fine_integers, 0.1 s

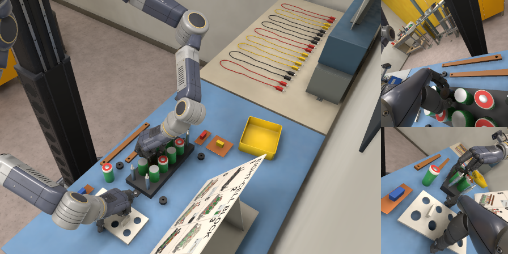R 429 -243 13, 2 1 -100, 2 100 1, 96, tips 15 -12 123, 24 106 124, 6 107 125, -10 40 66, -22 39 59. L 410 -33 74, 0 0 -100, 82 57 0, 25, tips 16 -27 124, 24 -66 126, 6 -67 125, -10 -43 56, -22 -41 51. Base. Camera 829 -519 889, -34 59 -73, 83 55 5
42877,-24275,1330,257,31232,128,9600,1476,-1247,12285,2377,10632,12381,623,10669,12512,-992,4005,6605,-2159,3948,5913,40951,-3327,7429,14615,27760,7,2466,1567,-2679,12449,2441,-6581,12563,643,-6711,12527,-1007,-4336,5566,-2174,-4150,5067,0,0,0

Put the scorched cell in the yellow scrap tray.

42866,-24382,1321,284,31248,-3,9600,1485,-1235,12289,2372,10658,12418,605,10298,12601,-994,4010,6584,-2141,3948,5915,40955,-3340,7412,14616,27765,6,979,1819,-4281,12042,2310,-5847,12380,626,-5921,12262,-1020,-4365,5546,-2132,-4149,5066,-6,-2,-2
